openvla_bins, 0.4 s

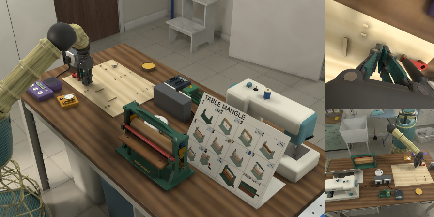R -416 -152 2282, 1 83 56, -70 -40 59, 4. Base. Camera 1204, -1 -82 -57

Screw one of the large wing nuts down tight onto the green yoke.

130 97 103 128 129 129 0 128 128 128
